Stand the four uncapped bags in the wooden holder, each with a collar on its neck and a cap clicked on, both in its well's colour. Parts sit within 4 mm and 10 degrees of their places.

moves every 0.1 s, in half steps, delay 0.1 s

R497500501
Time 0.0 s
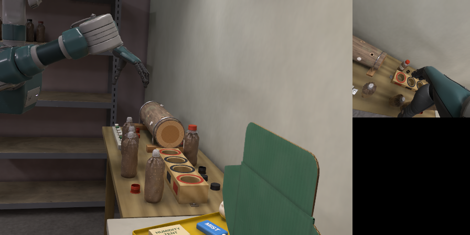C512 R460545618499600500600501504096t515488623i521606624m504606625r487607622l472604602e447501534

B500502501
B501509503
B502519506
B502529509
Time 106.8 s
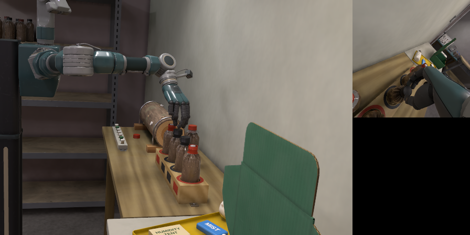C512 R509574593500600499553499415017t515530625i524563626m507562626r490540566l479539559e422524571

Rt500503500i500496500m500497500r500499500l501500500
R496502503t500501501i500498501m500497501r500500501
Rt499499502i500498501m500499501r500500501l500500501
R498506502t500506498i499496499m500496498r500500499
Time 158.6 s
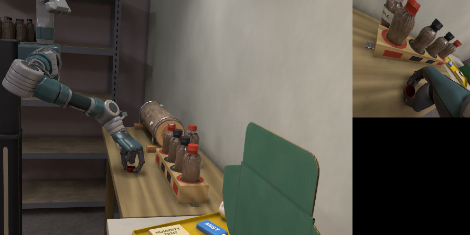C512 R469619593500600500592500461027t515525624i524567625m507567625r490543556l478542551e384539554

Rt501512497i499494498m499494498
R498496502t500504499i499498499m500498499
Rt500499500i500501500m500501500
R498494500t500499500i500501500
R498488500t500499500i500502500m500502500
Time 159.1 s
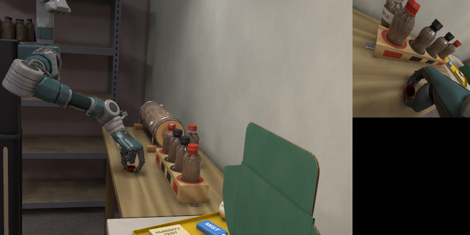C512 R469619593500600500592500461029t515523624i524568625m506568625r490543556l478542551e384539554

R498480502t500498500i500502500m500503500
R498470502t500495500i500506500m500506500r500499501l500499501
R498462502t500490500i500510500m500511500r500500503
R496462501508498497500t500492500m500509500r500498506l500499504
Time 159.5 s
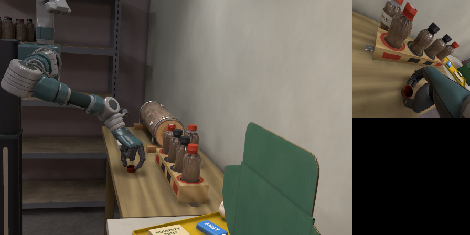C512 R469615593500600500592500461035t515521625i524571625m506572625r490543556l478542551e383539554

R496468499515496493500r500499503l501498506
R495478497521496493500r500498506
R498486498519496493500l500500503
R500494500513498496500r500498503l500500502
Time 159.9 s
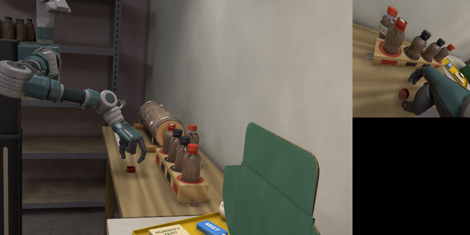C512 R469609593503600509593500463052t515513625i524580625m507580625r490541562l478540557e375540553

Ri499501500r500500502
R498500502
Rl501500501
hold
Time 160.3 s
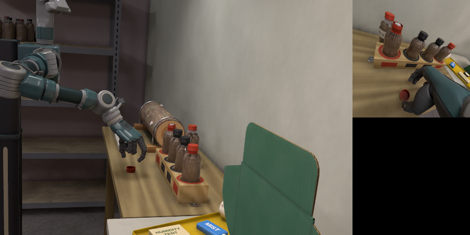C512 R469608593505599515593501464052t515513625i523580625m507580625r490540566l478540559e372541553

hold
hold
Rl500499500
R496500503
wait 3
Ri500501501m500499500
Rt500494501i498508502m499489495
Rt500485501i495516501m498471479
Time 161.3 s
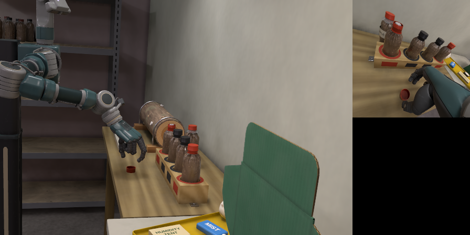C512 R469608593505599515593501464053t515513625i523581625m507580625r490540566l479539559e372541553

Rt500479499i494520498m499466460
Rt501482498i494516497m501477458
Rm501492475
Rm501498491
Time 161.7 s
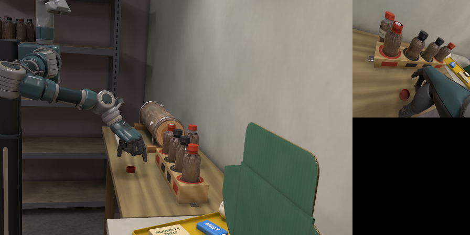C512 R469608593505599515593501464066t515492624i517602625m505544587r490540566l479539559e372541553

Rm500500495
Rt500499500
hold
hold
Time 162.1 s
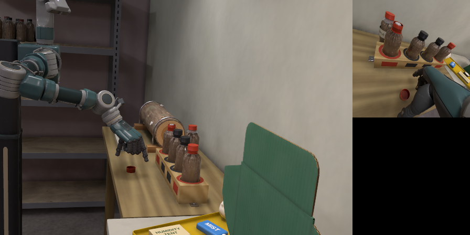C512 R469608593505599515593501464071t515488623i515606624m506543575r490540566l479539559e372541553

R498502498513498496500t500502501i500494502
R497506496529496489500t500507502i500488502
R497506492536494486500t500512501i500485501
R497506492537494488500t500512501i500489500
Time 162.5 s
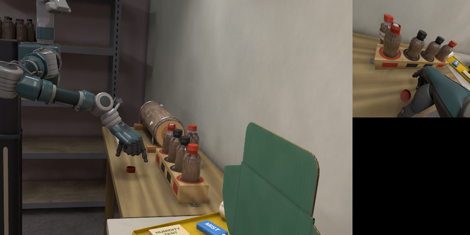C512 R469609593508597525594501466066t516490624i515599626m506543574r490540566l479539559e368541553

R497506494537494488500t500510499i500491499e476496502
R497506496537494488500t499510500i499496500
R499506494536496486500t499511500i499495500e480516503
R501508494534496486500t500505500i500495500
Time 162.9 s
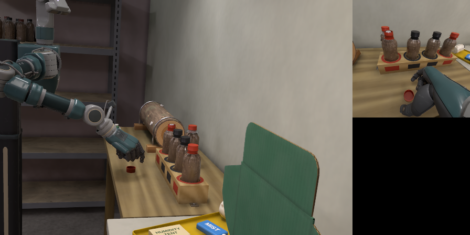C512 R469610593514585550596502471044t515505624i515586625m506543574r490540566l479539559e363540554

R500506498529496489500t500503500
R498504502521496493500t500499500i500499500e476568514
R499502506513498496500t500506500i500494500m500500499r500500499
Rt500502500i500499500m501500500r499500500
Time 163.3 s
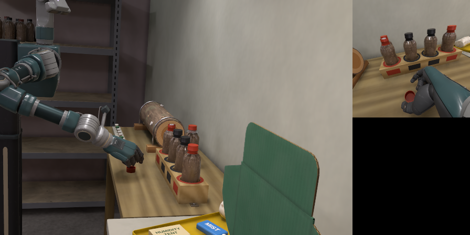C512 R469611591518572567596500473036t515511625i515581625m506543574r490540566l479539559e358550556

Rt500504500i500495500
Rt500499500i500502500m500500501r500500501
hold
Ri500503500
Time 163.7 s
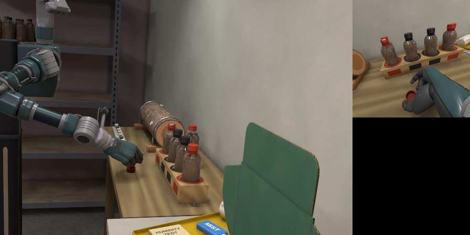C512 R469611592519570569596500473032t515514625i515578625m506543574r490540566l479539559e358553556

hold
R501496504
hold
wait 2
R496510499500498500500t500505500i500495500e489536510
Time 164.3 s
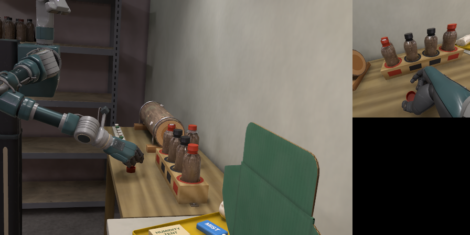C512 R469611592519570569596500473034t515513625i515580625m506543574r490540566l479539559e358553556

R493522497e485562519
R494528501502498500500t500505500i500495500e487568522
R499530504t500505500i500495500e493558521
R501526504t500504500i500495500e497548519
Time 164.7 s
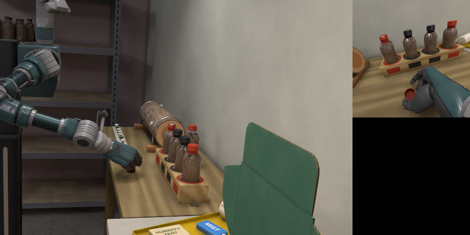C512 R468615591518570569597500474027t515517625i515576625m506543574r490540566l479539559e355562559

R501518504t500505500i500495500e496536515
R498508502t500505500i500495500
Rt500505500i500495500
Rt500505500i500494500
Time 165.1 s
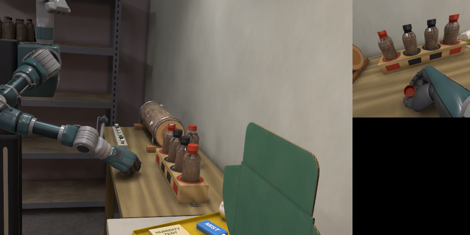C512 R469619591518570569597501475019t515523625i515570626m506543574r490540566l479539559e355569562

Rt500504499i500496499m500500499r500500499
Rt500506498i500494498m500500497r500500497l500501498
Ri501494498l501500497
Rt501509499i501492499m500500497r500500497l501500497
Rm500500497r500500497l501500498
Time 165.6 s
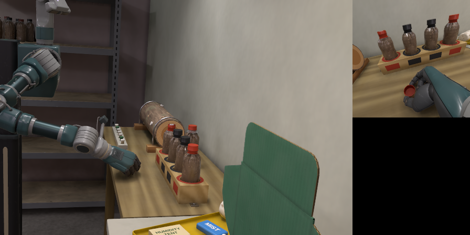C512 R469619591518570569597501475017t515524624i515569625m506544572r490540564l479539557e355569562

hold
Rm500500497r500501497l500501498
R498498502498500500500
R498494502485500505500
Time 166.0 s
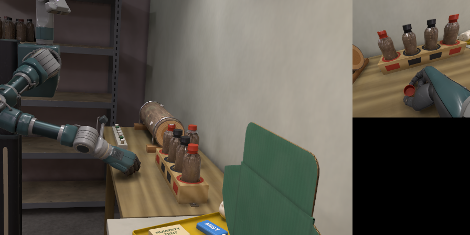C512 R469619591518570569597501475016t515525625i515569626m506544569r490540561l479539555e355568562

R496488503471500507500
R499486504463500510500
R499488508463500510500e532420474
R502490512463500510500e532450485
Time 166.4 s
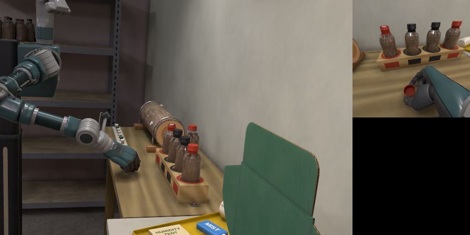C512 R468618591514582556597501474016t515525625i515569626m506544567r490541560l479540554e358556557

R502490512463500510500e529480493
R501490508463500510500e532484495
R501492508463500510500e539476494
R501494508463500510500e545466493
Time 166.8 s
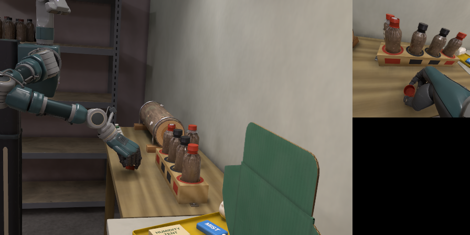C512 R468616592508594533597501474016t515525625i515569626m506544567r490541560l479540554e364549555

R501496508463500508500e548468494
R499496508463498510500e555476499
R499496508461500510500e561474500
R501498508461500510500
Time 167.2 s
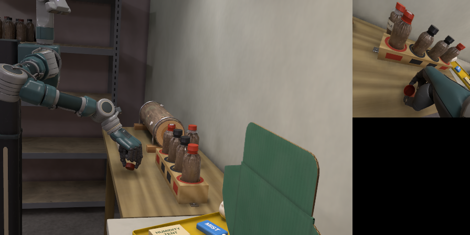C512 R468616592501600507597500475016t515525625i515569626m506544567r490541560l479540554e374543554

R501500508463500510500t500507498m500501499r499501499l500501499
R499502508463500510500
R499502508463500510500
R499502508463500510500
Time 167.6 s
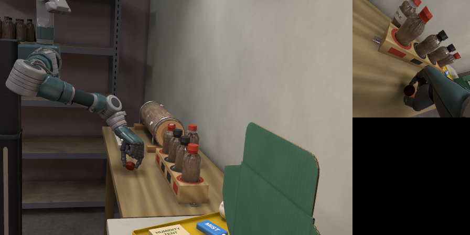C512 R469615592494598480597500474017t515525625i515569626m506544567r490542559l478541553e389539555

R499502506463500510500
R501502506463500510500
R501504506463500510500e568504532
R499506506463500512500
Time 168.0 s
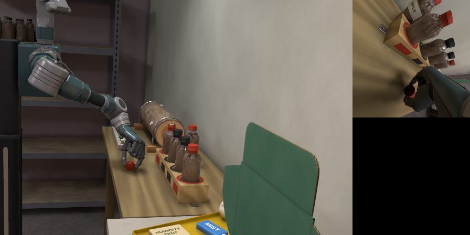C512 R469616593488588455597500474017t515525625i515569626m506544566r490542559l478541553e404537560

R497508507463500512500
R499506506463500510500
R499506506463500510500
R499504506463500510500
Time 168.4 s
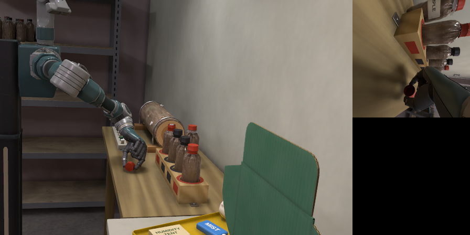C512 R469617593482572433597501474017t515525625i515569626m506544566r490542559l478541553e419538568

R499504506465498510500
R499504506477498506500
R499504506
R499504508e512494510
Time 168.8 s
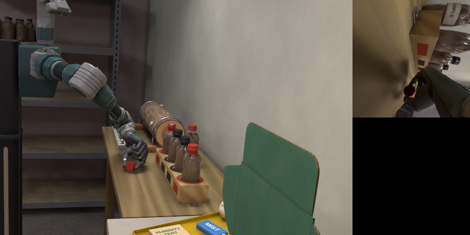C512 R469617594479554419597501475017t515525625i515569626m506544566r490542559l478541553e430540576

R499504508e510498511
R502502510
R500504510
R500502510
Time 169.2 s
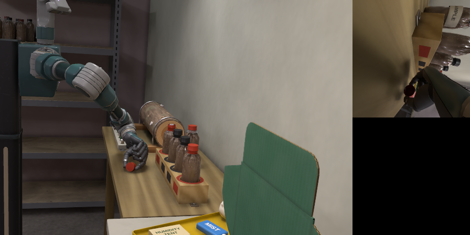C512 R469618595478553418597501475017t515525625i515569626m506544566r490542559l478541553e432540578

R499504508
R499504508
R499504508
R499502508
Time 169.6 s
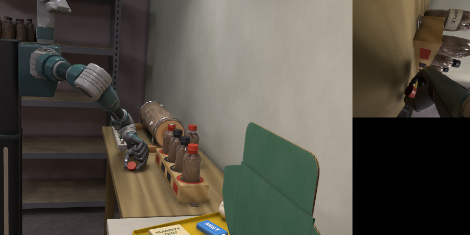C512 R470619597479554418597501475017t514525624i515569626m506544566r490542559l478541553e433541580

R499502508
R500502510
R499502508
R499502506
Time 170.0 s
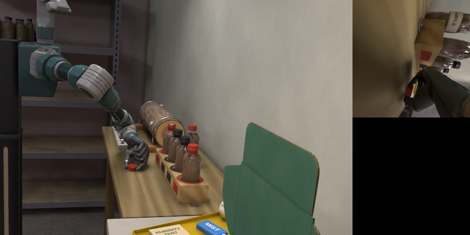C512 R470620598478554418597501475017t514525625i515569626m506544566r490542559l478541553e434542581

R498500502
hold
hold
R498498500t501504499i501496499
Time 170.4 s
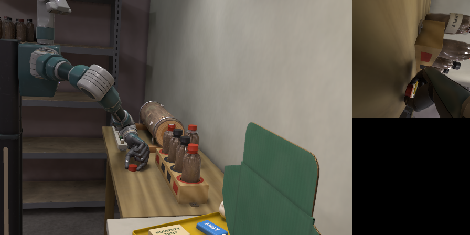C512 R470620599479554418597501475017t514525625i515569626m506544566r490542559l478541553e435542582

R498496502t499500500i500499500
R498496502t500499500i500501500
R498494502t500498500i500502500
R498494500t500498500i500502500
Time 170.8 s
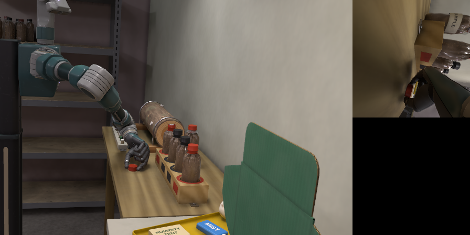C512 R470620599478554418597501475019t514523625i515570626m506544566r490542559l478541553e435542582

R498492500t500497500i500503500
R496484501t500493500i500508500m500499503r500500502l500500502
R496476503502502500500t501490500i500511500m500499505r500498503l500500503
R498468502506502497500t501492500i500508499m500500505r500498504l501498505
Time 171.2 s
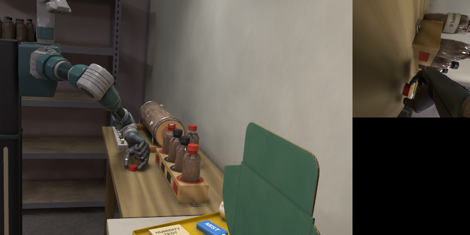C512 R470618599479554418597501475024t514520625i515574626m506544567r490542559l478541553e434541581

R498462500511504494500m500500504r500498503l501498503
R498462498522508488500m500500503r500500502l501499503
R498464498530512485500r500500502l500500502
R496472499532512485500
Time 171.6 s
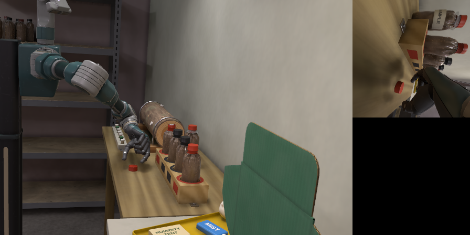C512 R471611599478562424596499472036t515512625i515582625m506544573r490539564l479539558e429537576

R498482498528510485500r500501502
R498492500517506491500
hold
R498498502
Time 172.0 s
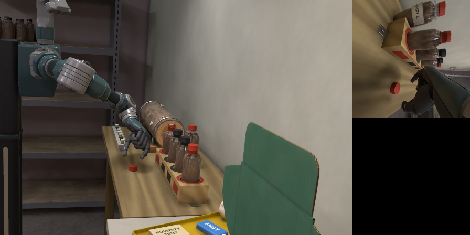C512 R470608599480577439593496465036t515512625i515582625m506544574r490540566l478539560e421536569

R498498502500500500500
hold
Rt500498500i501503501m500500505
Rt500491501i503511501m499502521
